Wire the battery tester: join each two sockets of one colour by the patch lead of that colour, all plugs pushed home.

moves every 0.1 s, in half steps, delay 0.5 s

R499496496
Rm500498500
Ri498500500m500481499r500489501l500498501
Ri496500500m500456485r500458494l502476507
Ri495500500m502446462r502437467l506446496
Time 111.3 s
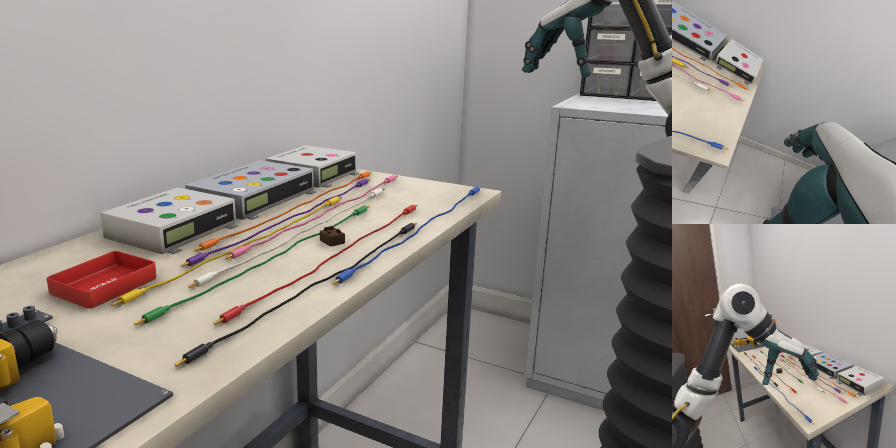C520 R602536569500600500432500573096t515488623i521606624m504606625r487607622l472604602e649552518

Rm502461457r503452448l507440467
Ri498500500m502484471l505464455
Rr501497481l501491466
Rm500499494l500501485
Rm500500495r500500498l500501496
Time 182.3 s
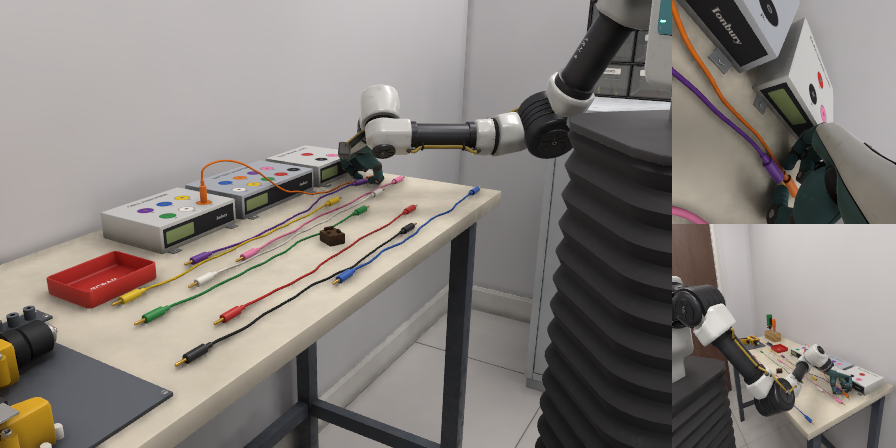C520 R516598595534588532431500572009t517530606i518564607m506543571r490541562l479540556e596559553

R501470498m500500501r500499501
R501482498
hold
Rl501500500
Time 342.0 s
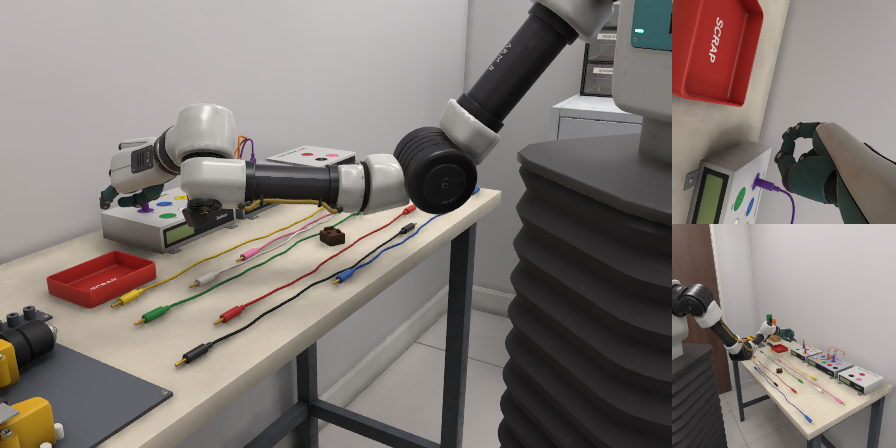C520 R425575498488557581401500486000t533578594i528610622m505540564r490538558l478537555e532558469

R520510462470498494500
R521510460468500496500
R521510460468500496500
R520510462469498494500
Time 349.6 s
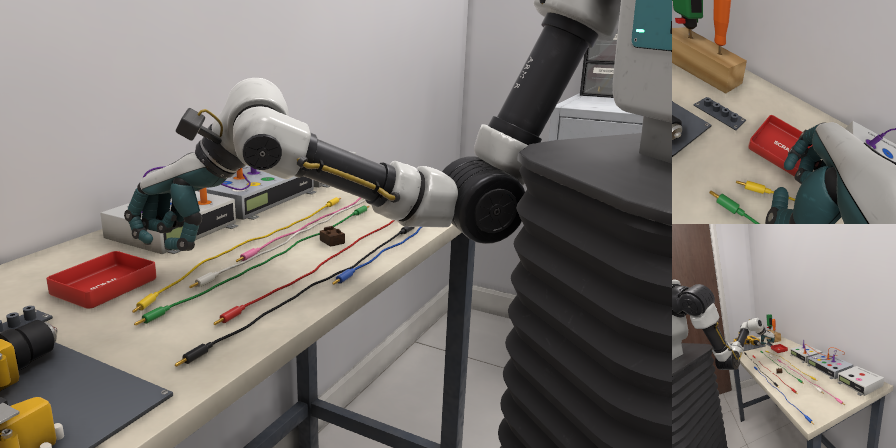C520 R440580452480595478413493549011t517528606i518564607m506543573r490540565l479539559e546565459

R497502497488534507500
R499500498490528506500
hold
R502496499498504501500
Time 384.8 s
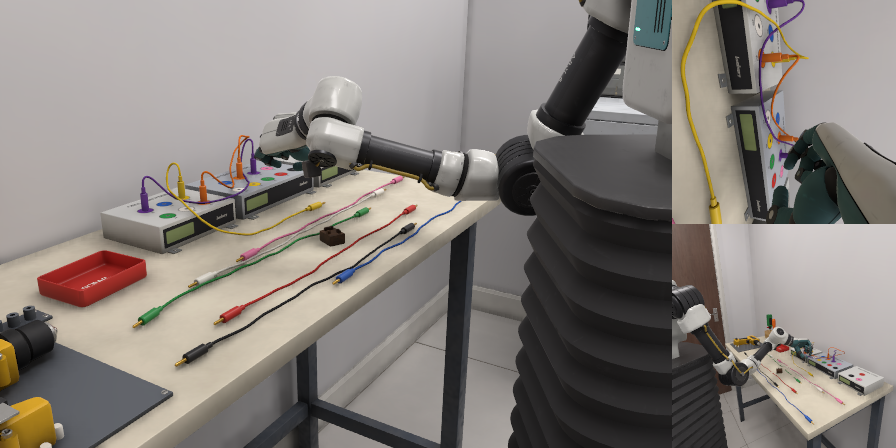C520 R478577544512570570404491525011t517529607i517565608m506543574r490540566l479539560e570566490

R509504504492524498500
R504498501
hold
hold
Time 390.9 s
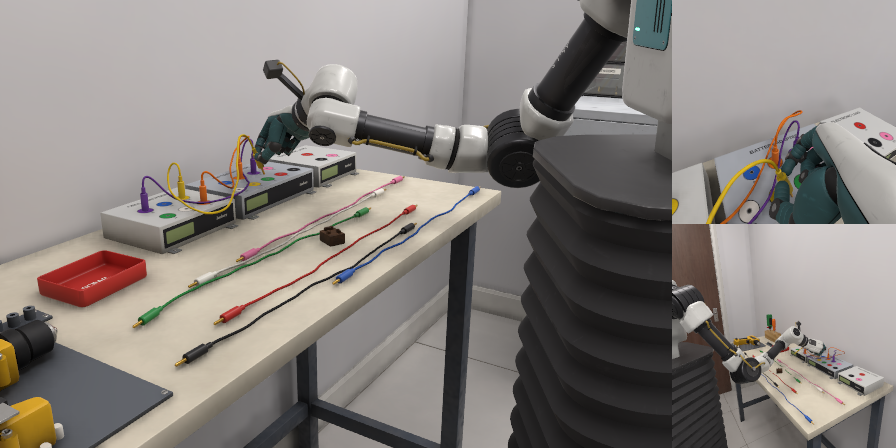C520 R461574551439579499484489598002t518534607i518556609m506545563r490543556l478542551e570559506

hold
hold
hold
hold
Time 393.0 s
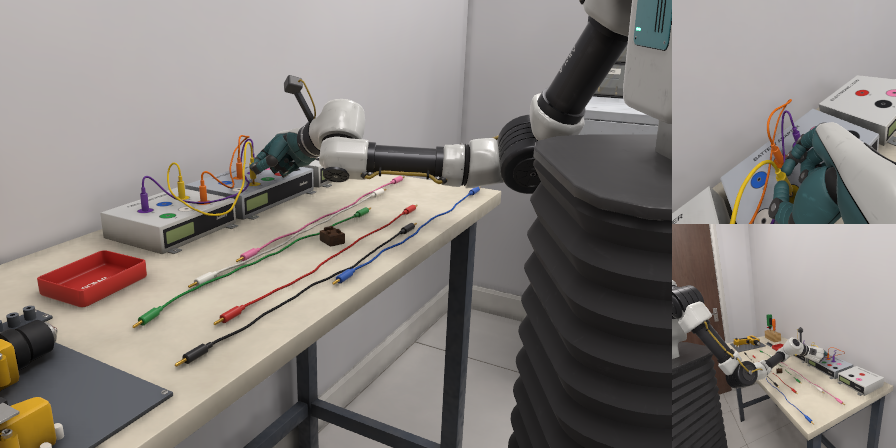C520 R459580553419559498497499600002t518534607i518556608m506545563r490543556l478542551e574561505

R502508499501502498500
R502510499i506474478
R502512499
R500510500
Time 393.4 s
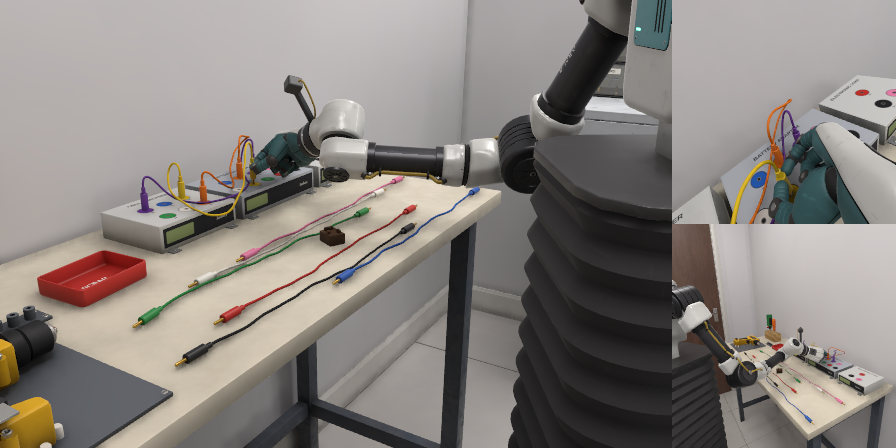C520 R459580553419559498497499600002t519534607i519556608m506545563r490543556l478542551e574561505

hold
R502508499
hold
hold
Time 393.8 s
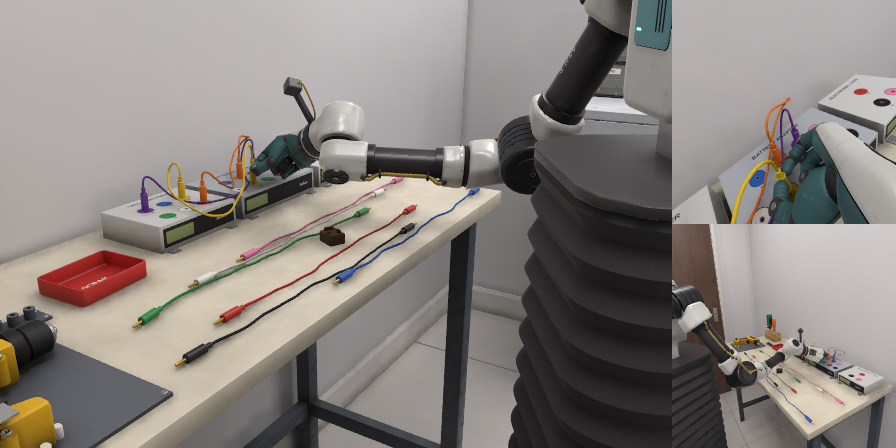C520 R459581553419559498497499600001t519535607i519556608m506545563r490543556l478542551e574562504

R501504498t501516491i503485490
R501500498500500500500t499500500i500499500
R501498498t500498500i500502500
R499496498t500496500i500504500
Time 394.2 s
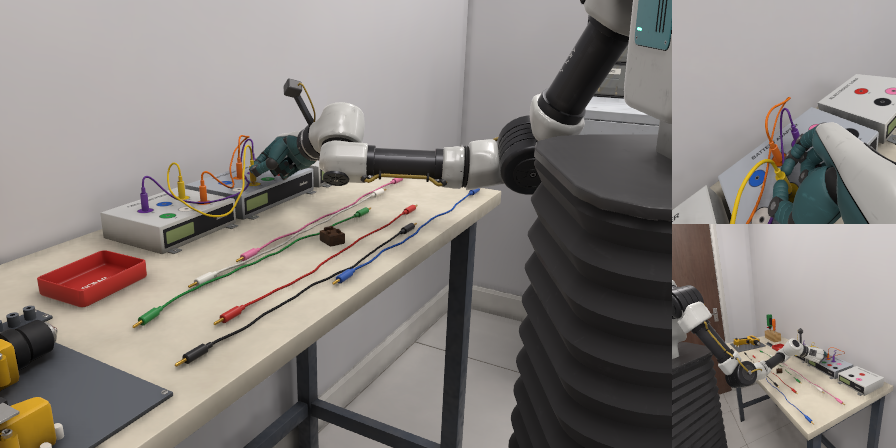C520 R459581553419559499497499600001t519535607i519556608m506545563r490543556l478542551e574562504

R497488497500498500500
R497480497
R497476497t499501500i499502500m500499504r500498503l500499502
R497476497499500502500m500500506r500499503l501497503
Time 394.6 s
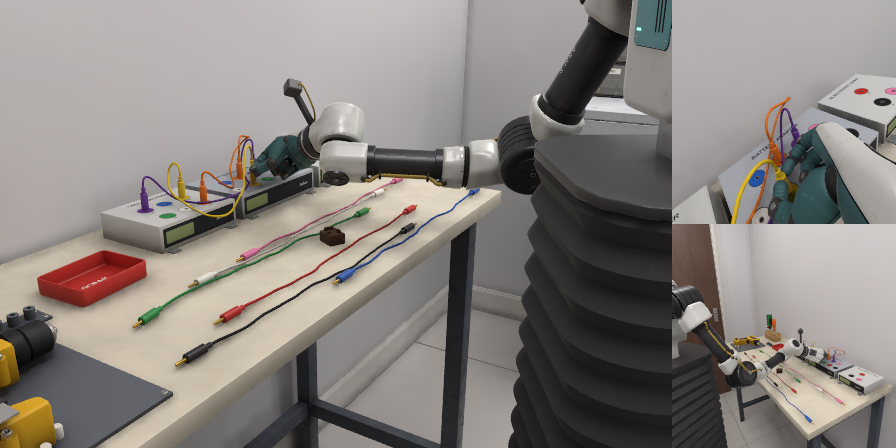C520 R459581553419559498497499600002t519534607i519556608m506545563r490543556l478542551e574562504

Rt499502499m500500506r500498507l501498505
Rm500500506
Rm500499504r500500504
Rm500499504r500500502l500500502
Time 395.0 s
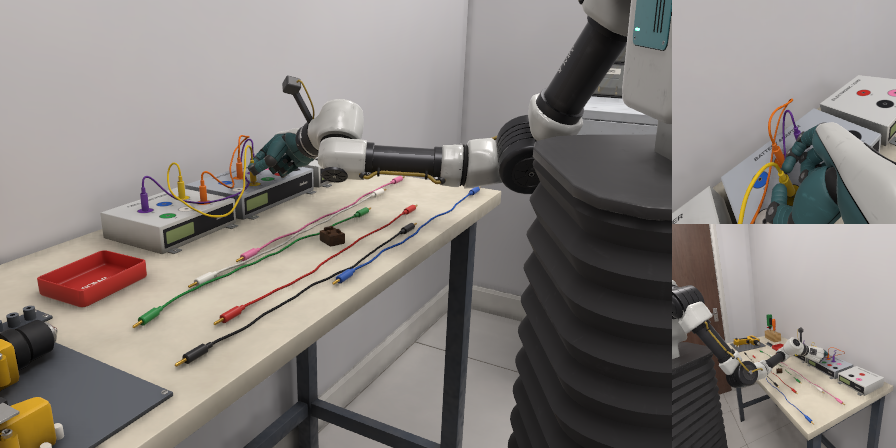C520 R458579553419559498496499600007t519530607i519560608m506545563r490543556l478541551e574561504

Rm500500502r500500502
R502494499t500505500i501494500r500499502l500500502
R502494501501500498500m500500501
Ri501494499
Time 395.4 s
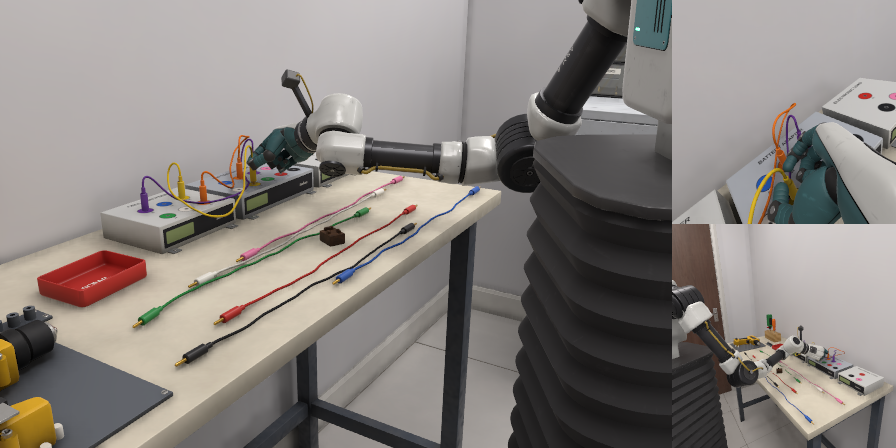C520 R457577553419558497496499600006t518532606i518562608m506544571r490541563l479539557e573561505

R502496501t500497500i501494499
Rt500498499i500499499
R502500499t500501498i500498498m500500498r500501498l501500499
R503504497i500500499m500500497r500500497l501500497
R505510497i500498499m500500497r500500497
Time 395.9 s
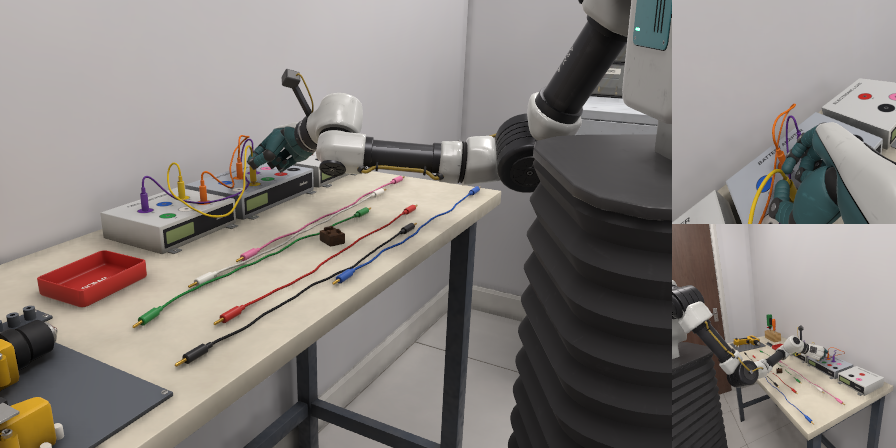C520 R458577553419559497496499600000t518536606i519557609m506544574r490540566l478539559e573561505

R505516497m500500497r500500497l500500497
R504518499499502498500m500500497l500501498
R504524499t499502500i500497499m500500497r500501498
R504528499t499503500m500500497r500501498l500501498
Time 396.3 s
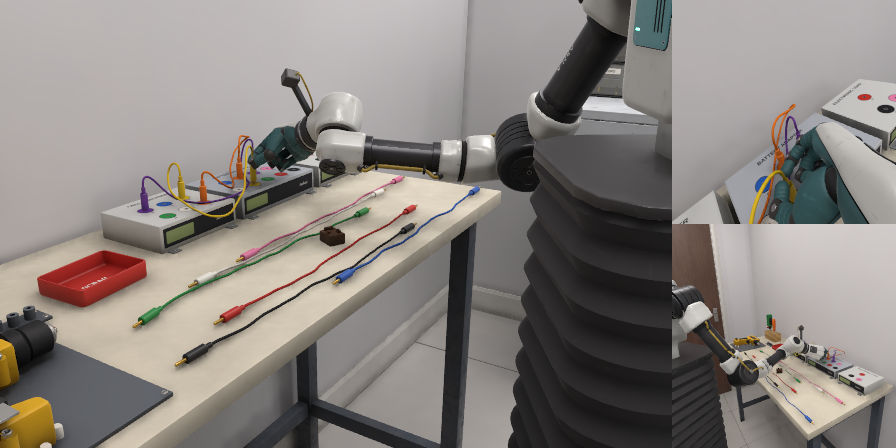C520 R458577553419559498496499600000t518534606i519554607m506544574r490540566l478539559e573561505

R504534499497502495500i501496499m500500497r500501497
R504538499t499504499m500500497l500501498
R506536500t498505498m500500497r500501497l500501498
Ri500495499
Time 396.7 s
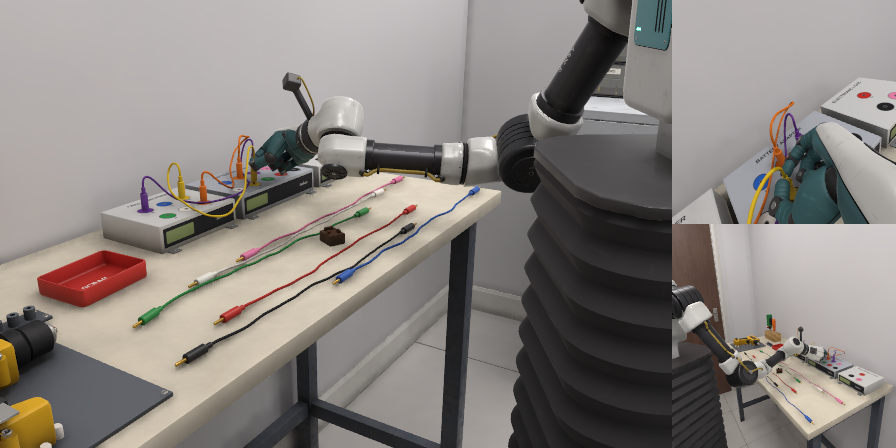C520 R458578553419559498496499600000t519536605i519554606m507544570r490540562l479539555e574561505

R504526499m500501498r500501498l500501499
R502510499499500498500r500501499
R503504497
R503502497
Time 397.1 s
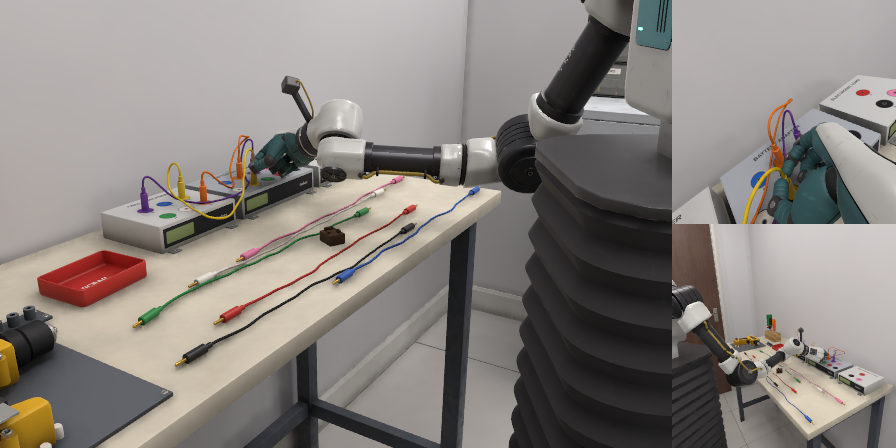C520 R458580553420560498497499600000t520535605i520553606m507544566r490541559l478541553e573561504

R503504497499500502500
hold
Rt499506498i501495498
hold
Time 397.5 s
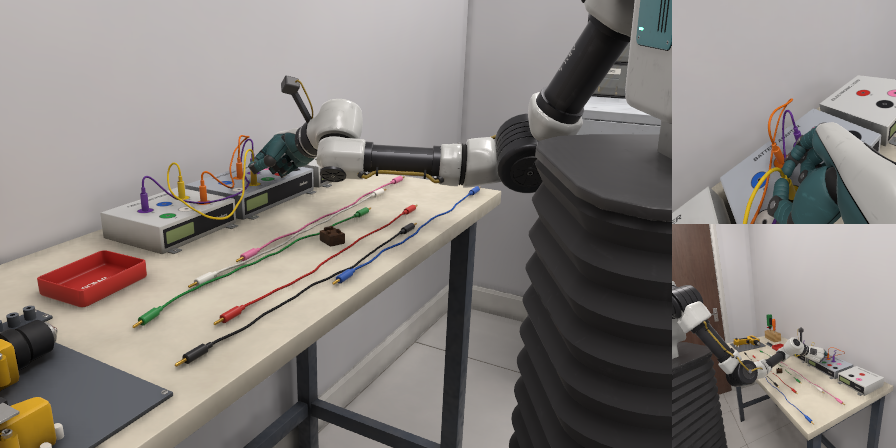C520 R458580553420560498497499600000t520535605i519553606m507545563r490542556l478542551e573561504

R501502498t499503499i500499499m500500502r500500502l501499501
R501498498t498498500i499506500m500499507r500497504l501497503
R501496498t498494502i498511501m500500507r500498505l501498506
R502494499t498494501i498511501m500500504r500499504l500499504
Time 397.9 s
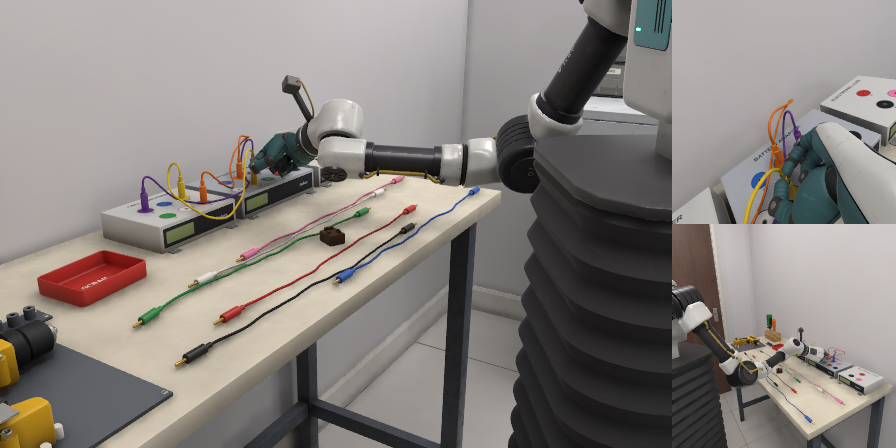C520 R458580553419559498496499600000t519535605i519552607m507545563r490543556l478542551e574561505

R510484492t498495501m500500502r500500503
R523470485502498501500t500498500i500502500m500500502r500500502l500500502
R536458472503486497500m499499504r500500502
R547454457506474491500r500500502
R549462432508464486500m500500502r500500502l500500501
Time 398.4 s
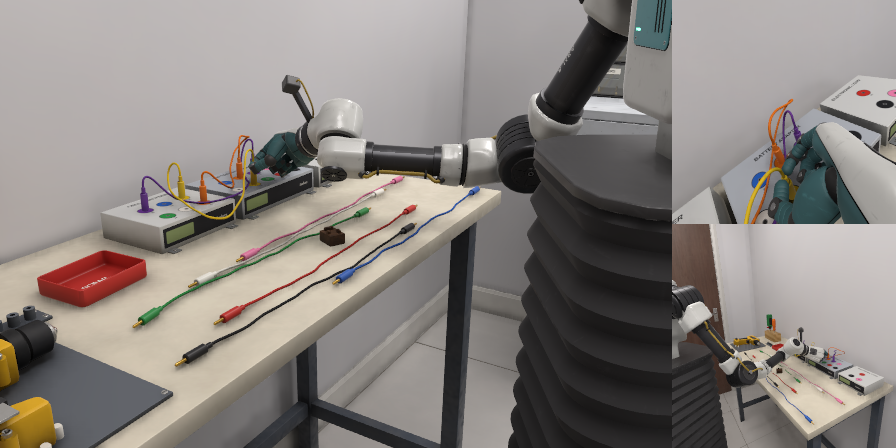C520 R458580553420559498497499600003t519533606i518558607m507544569r490540560l479540555e574561505

R546476411508462486500
R536492396508462486500
R527506391508464486500l501500501
R515518388508464486500
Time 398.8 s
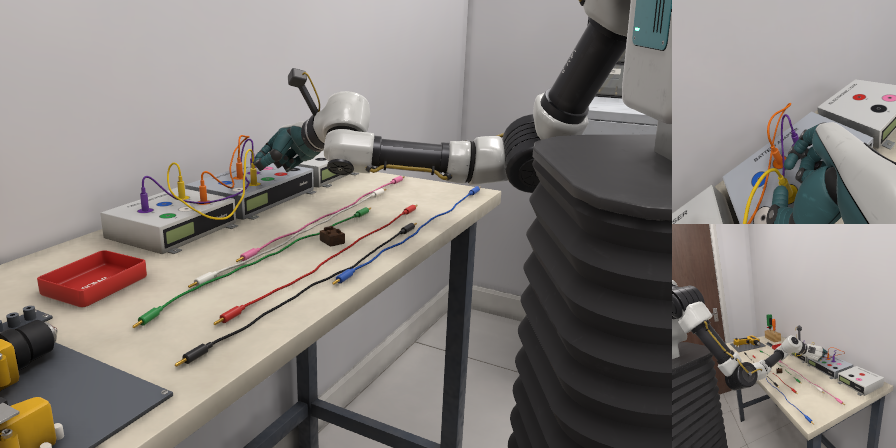C520 R462576551420560496494498600010t517529607i518565608m506544572r490540564l478540558e578561507

R508526390508464486500
R502532393508462486500
R497536396508462486500
R489540400508464486500
